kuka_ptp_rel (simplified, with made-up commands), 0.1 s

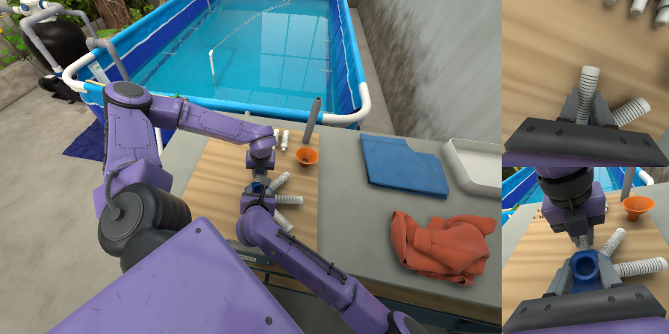R joints 47 -12 87 91 -25 81 43, 355 292 96, 61 56 -56, 68 -74 0, 46. L joints 109 77 47 118 53 78 66, 426 358 51, 9 8 -99, 69 -73 0, 26. Torso joints 769. Base. Head 47 53. Camera 100 55 677, 41 44 -80, 73 -68 0

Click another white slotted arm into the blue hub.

R: PTP_REL {A1 0.05, A2 0.04, A3 -0.09, A4 0.26, A5 -0.10, A6 0.27, A7 -0.01}
R: GRIP(35.3)
L: PTP_REL {A1 0.05, A2 -0.02, A3 0.03, A4 -0.23, A5 0.14, A6 -0.03, A7 -0.22}
L: GRIP(0.3)
